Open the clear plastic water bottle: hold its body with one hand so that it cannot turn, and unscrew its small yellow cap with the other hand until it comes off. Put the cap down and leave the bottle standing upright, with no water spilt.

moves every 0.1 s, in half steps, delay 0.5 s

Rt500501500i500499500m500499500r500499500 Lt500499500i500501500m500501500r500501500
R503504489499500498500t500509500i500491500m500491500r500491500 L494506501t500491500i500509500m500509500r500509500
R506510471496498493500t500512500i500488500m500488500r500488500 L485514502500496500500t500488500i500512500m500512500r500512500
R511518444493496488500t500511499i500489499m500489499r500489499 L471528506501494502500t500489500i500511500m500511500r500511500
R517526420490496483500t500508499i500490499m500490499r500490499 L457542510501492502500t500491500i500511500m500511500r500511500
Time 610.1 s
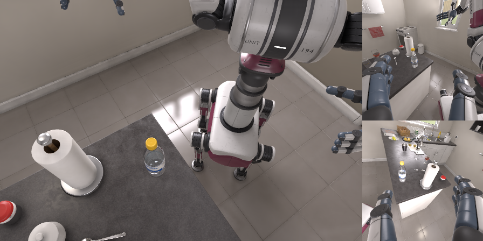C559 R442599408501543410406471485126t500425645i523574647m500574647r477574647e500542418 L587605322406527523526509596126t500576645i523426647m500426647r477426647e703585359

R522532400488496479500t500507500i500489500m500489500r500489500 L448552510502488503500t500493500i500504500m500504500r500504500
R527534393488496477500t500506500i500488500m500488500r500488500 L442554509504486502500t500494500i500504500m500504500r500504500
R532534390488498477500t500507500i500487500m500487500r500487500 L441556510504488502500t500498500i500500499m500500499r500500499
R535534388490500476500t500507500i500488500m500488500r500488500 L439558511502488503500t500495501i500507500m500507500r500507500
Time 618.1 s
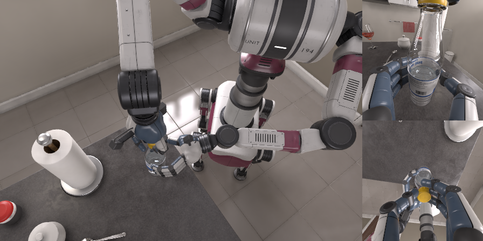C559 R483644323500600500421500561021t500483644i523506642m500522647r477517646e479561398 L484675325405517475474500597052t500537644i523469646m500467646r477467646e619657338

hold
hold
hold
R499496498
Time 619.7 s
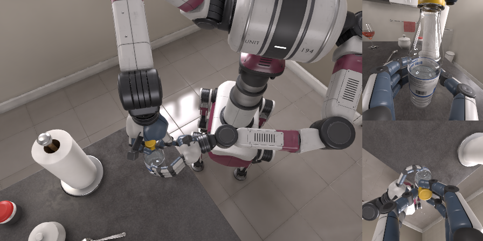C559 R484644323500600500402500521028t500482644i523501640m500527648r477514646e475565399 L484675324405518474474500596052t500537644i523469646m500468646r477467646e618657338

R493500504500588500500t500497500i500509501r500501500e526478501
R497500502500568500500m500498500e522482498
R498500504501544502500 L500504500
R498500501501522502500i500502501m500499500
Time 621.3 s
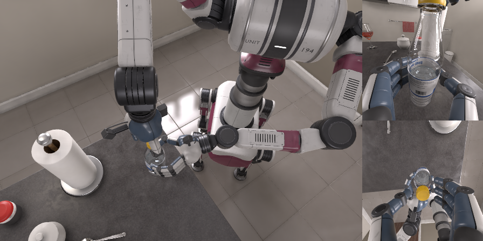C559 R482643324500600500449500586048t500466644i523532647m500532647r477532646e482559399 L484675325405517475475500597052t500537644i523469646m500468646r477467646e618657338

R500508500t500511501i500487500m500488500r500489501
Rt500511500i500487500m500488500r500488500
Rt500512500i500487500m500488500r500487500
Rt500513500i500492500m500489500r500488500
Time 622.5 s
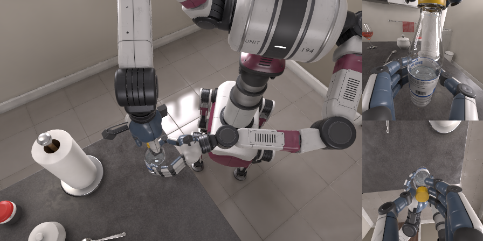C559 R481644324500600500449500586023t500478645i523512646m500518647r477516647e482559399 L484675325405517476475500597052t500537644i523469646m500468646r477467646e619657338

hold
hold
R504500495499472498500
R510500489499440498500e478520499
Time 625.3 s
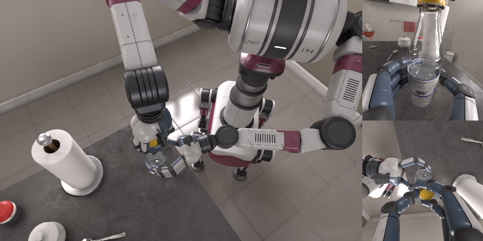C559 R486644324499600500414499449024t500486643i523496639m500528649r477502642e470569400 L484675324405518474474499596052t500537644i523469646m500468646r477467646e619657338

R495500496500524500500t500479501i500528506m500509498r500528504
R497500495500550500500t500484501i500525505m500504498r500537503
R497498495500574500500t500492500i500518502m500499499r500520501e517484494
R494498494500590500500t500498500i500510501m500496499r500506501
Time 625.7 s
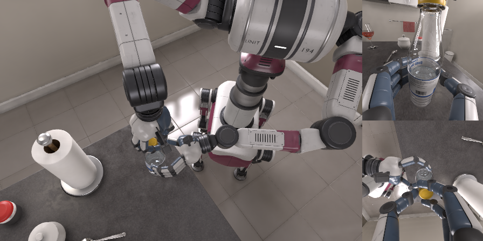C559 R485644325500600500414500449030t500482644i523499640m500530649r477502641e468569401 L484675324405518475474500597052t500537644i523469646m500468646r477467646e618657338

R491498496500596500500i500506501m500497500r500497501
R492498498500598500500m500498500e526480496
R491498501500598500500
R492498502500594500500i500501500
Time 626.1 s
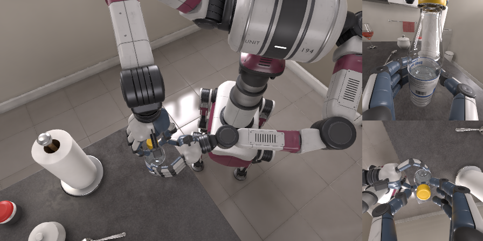C559 R484644324500600500404500473054t500466645i523525646m500537647r477533646e470568401 L484675325405518475475500597052t500537644i523469646m500468646r477467646e619657338

R495500503500582500500e524480497
R498500504500566500500
R497502502500546500500
R498500501500530500500
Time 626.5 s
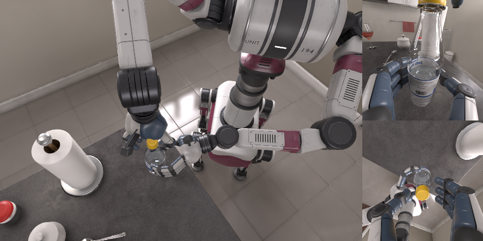C559 R483644324500600500410500544051t500465645i523533647m500534647r477534647e475564400 L484675325405517475475500597052t500537644i523469646m500468646r477467646e619657338

hold
R500500500500504500500
hold
hold
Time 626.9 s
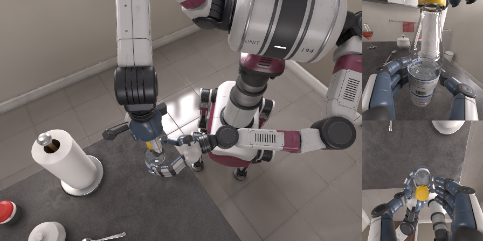C559 R482643324500600499448501585051t500465645i523533647m500534647r477534647e480559400 L484675325405518475475500597052t500537644i523469646m500468646r477467646e619657338

R500502500t500504500i500496500m500496500r500496500
R500506500t500512500i500488500m500488500r500488500
Ri500488500m500488500r500488500
Rt500512500i500488500m500488500r500488500
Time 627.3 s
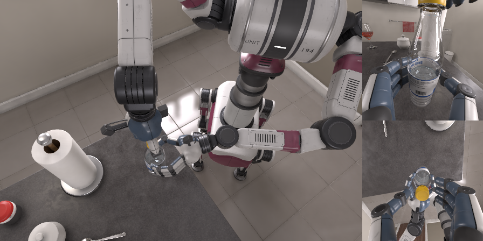C559 R482643324500600500457500590051t500465645i523533647m500534647r477534647e482558399 L484675325405518475475500597052t500537644i523469646m500468646r477467646e619657338

Rt500512500i500488500m500488500r500488500
Rt500509500i500489500m500488500r500489500
Rt500508497i500497498m500496498r500497498
Rt500521490i500494496m500489495r500493496
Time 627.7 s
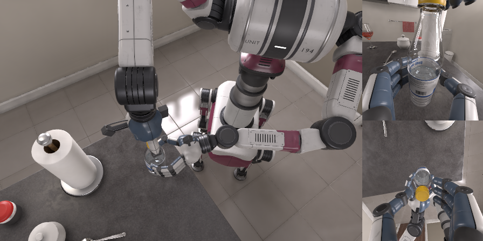C559 R482644324500600500457500590044t500468645i523530647m500530647r477530647e482558399 L484675325405518475475500597052t500537644i523469646m500468646r477467646e619657338

Rt500532481i500489493m500483491r500487493
Rt500529483i500490495r500487494
Rt500524488i500494498m500481493r500486495
Rt500525488i500497500m500478492r500483494
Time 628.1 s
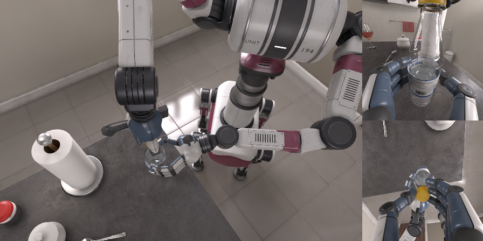C559 R482644324500600500456500590024t500478646i523515647m500520648r477516647e482558399 L484675325405517475475500597052t500537644i523469646m500468646r477467646e619657338

R500498500500500500500t500528486i500497500m500476491r500481493
Rt500529485i500496499m500475491
Rt500529484
Rt500529484r500481492
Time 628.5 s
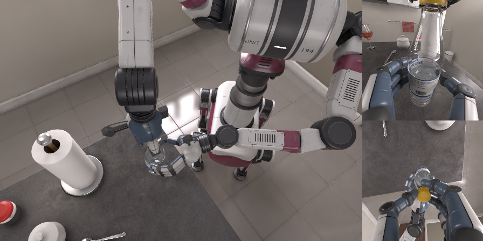C559 R482644324500600500456500590021t500483643i523504641m500522647r477517646e482558399 L484675325405517476475501597052t500537644i523470646m500468646r477467646e618657338

Rm500475490
hold
hold
R502498492500472500500e486512499
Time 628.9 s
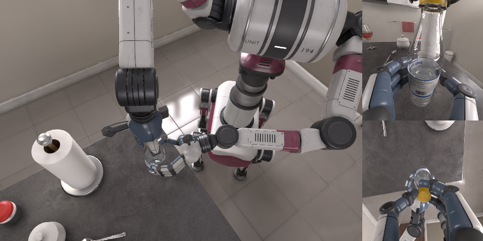C559 R482644324500600500456500590021t500483643i523501640m500521647r477517646e483558399 L484675325405517476475501597052t500537644i523469646m500468646r477467646e618657338

R503498486500440500500
R504498488499422498500t500526487i500502501m500476491r500482493 Lr500520497
R508498493497418499500t500528485i500501500m500474490r500481493e473520505
R505498497497444499500m500472489
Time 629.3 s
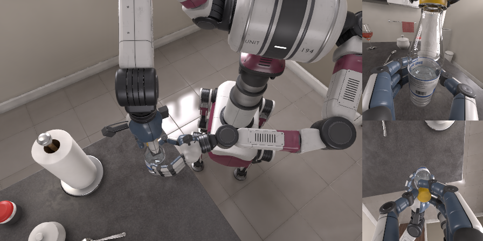C559 R482644324500600500456500590021t500483643i523500640m500521647r477517646e483558399 L484675325405517476475501597052t500537644i523469646m500468646r477467646e618657338

Ri500499500
hold
hold
R502498499500470500500
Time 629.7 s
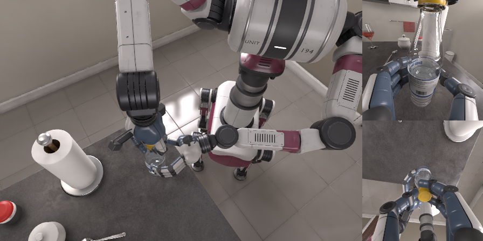C559 R483644323500600501427499569022t500483643i523500640m500523647r477517646e479561398 L484675324405518474474500597052t500537644i523469646m500468646r477467646e618657338

R504496500500440500500
R507496500497414499500e475518508
R509496504497394499500
R509496506499386498500m500468486r500487494e467526508
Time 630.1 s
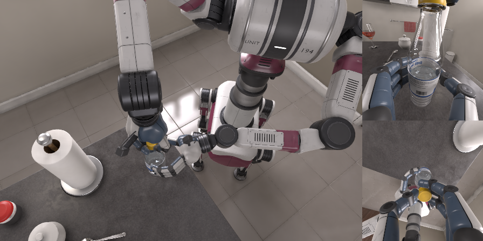C559 R483644322500600500413500550021t500484643i523500640m500523647r477516646e477563398 L484675324405518474473500596052t500537644i523469646m500468646r477467646e618657338

R508496505499386498500t500528485i500499499m500464485r500490496e469528507
R506496506499386498500m500462484r500495498e472526508
R504496507500386500500t500526486m500460483r500499500e474526507
R502496508500386500500i500499500m500458482r500503502e475526506
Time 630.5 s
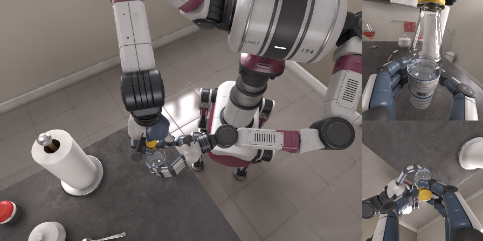C559 R484644323500600500400500505023t500484643i523500640m500525648r477511645e474565399 L484675324405517474473499596050t500536644i523469646m500468646r477468646e618657338

R501496509502386499500m500457480r500507503e478524506
R500496507502386499500m500456480r500510505e480524505
R500498507502386499500m500455479r500514506
R497500507502386499500t500524486i500498500m500454478r500516508
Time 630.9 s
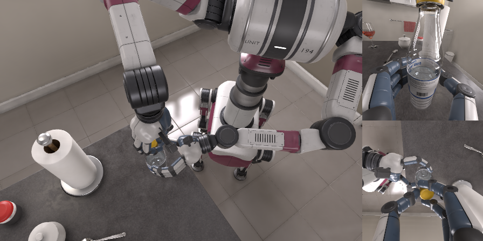C559 R486644324500600500429500429023t500487642i523499640m500528649r477501641e468571400 L484675324405518474473499596050t500536644i523469646m500468646r477468647e619657338

R494500506502386499500t500521488i500499500r500520510e482526501
R493500504502386499500t500519489m500456479r500524512e482528501
R491502501502388499500i500500501m500477493r500507505e487524498 Lt500466489i500523494r500521495
R492504498500390500500t500506498m500487497r500508505e489522497
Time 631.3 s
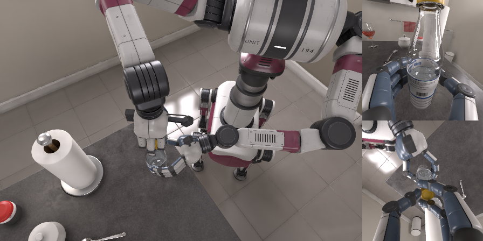C559 R485643326499600499494499400023t500489642i523499640m500529649r477496639e463576402 L484675324405517474473499596050t500536644i523469646m500468646r477467647e619657338

R491506494500388500500t500502501i500503503m500489498r500508505 Li500525493m500522494
R490506495502388499500t500485509i500513506m500499501r500518509
R492506495503402501500r500522510
R495508496501446502500t500485508r500525511
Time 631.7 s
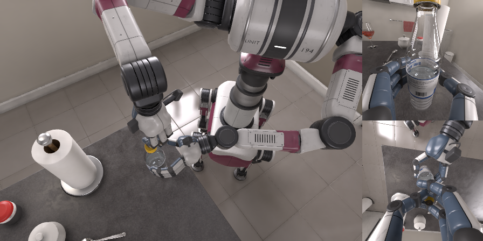C559 R484643328500600500578500437000t500502636i523498640m500511644r477493638e459581403 L484675324405518475474498597050t500535644i523467647m500467646r477467647e618657338

Rt500485507r500525511
Rt500487505r500525511
Rt500495502r500526511
R499504498500500500500t500501499r500527510 L499502498500500500500
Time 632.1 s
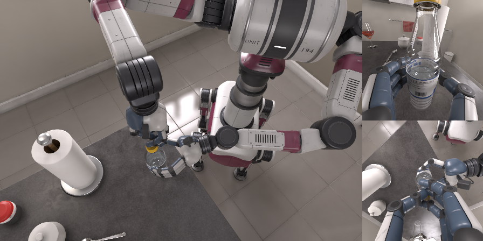C559 R483642327500600499599500514000t500501638i523504644m500512647r477495638e457584403 L484675324405517475474498597050t500535644i523467647m500467647r477467647e619657338

Rm500497499r500528510 L496502498
R499510498t500503499r500527508 Li500523494r500522494
hold
Rm500496499r500525507
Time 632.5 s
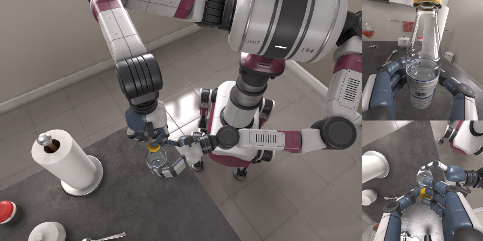C559 R482641327499600499596501529008t500486646i523510646m500512647r477502641e457585403 L484675324405517475474498597050t500535644i523467646m500467646r477467647e619657338

R502510499t500492500i500509500m500506499r500535505
R502504499t500483500i500517500m500515499r500546501
R504502500504516500500t500477500i500522500m500526498r500547499
R507504503504546500500i500518500m500521499r500544493
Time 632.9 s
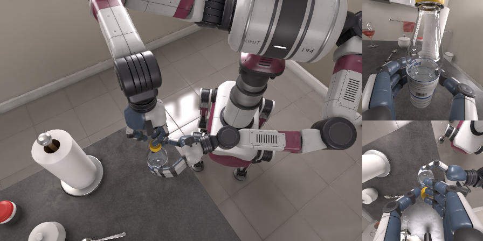C559 R482640327499600497596501529008t500487645i523510646m500512647r477509646e457584404 L485675324405517475474497597050t500535644i523468646m500468646r477467647e619658338

R512500504503576501500m500511500r500501497 Lt500465488i500521495m500520495r500521494
R515498505503598501500r500482500e511482496
R514500501503610501500r500476502e513482494
R514502496502614499500m500499501e516480492
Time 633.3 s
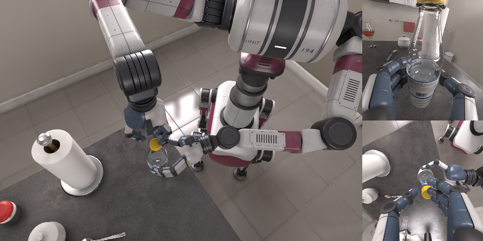C559 R482639327500600498596501528024t500478645i523521647m500520646r477536650e457584404 L485675324405517475474498597050t500536644i523469646m500468646r477467647e619658338

R512500493500614500500r500493500e517478494
R508500490500614500500e519478493
R507500489500614500500e519478493
R504502488500614500500r500499500e522478489
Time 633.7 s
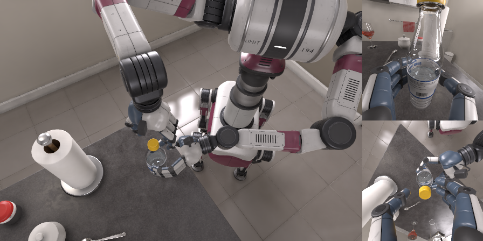C559 R485639328499600501595501468054t500464645i523535647m500536646r477546646e459581403 L484675324405517475474498597050t500536644i523469646m500468646r477467647e619657338

R499500487501614502500e523476491
R496500489501614502500e524476493
R496502489498614501500e523476495
R496506493499614503500e522478498
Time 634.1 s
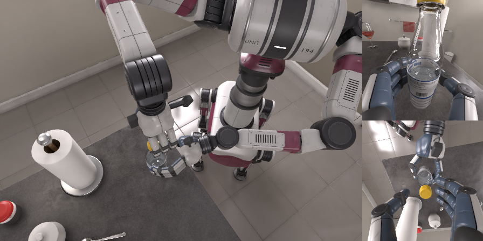C559 R487640327500600501547501412054t500463645i523535647m500535647r477536647e463576401 L484675324405517475474498597050t500536644i523469646m500468646r477467647e619657338

R495508496499614503500e524478497
R492510495499614503500e524478497
R492510498500612500500
R491510501500612500500
